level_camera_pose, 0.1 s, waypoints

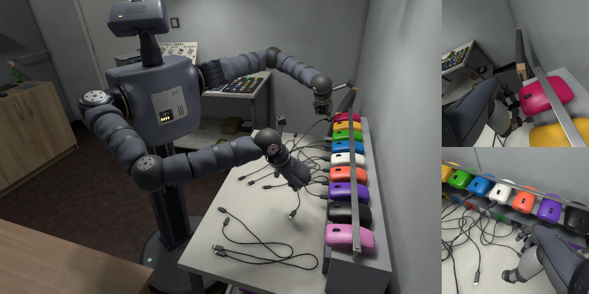R 179 550 687, -8 87 48, 92 25 -30, 50, tips 15 2 124, 15 91 125, 6 43 74, -10 40 66, -21 39 59. L 430 539 1062, 22 97 -11, -22 -6 -97, 5, tips 15 -32 106, 18 -60 108, 7 -45 63, -10 -44 56, -22 -42 51. Base. Camera 672, -4 51 86, 100 8 0
R545638422492587548592525470050t500500500i500500500m500500500r500500500l500500500 L607635515522597489478494403005t500500500i500500500m500500500r500500500l500500500 B500500500

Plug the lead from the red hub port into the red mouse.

R545638422492587548592525470049r500500501 L607635516522597489477494403009t501503500i499496499m500500502r500501502l500501501 B500500501
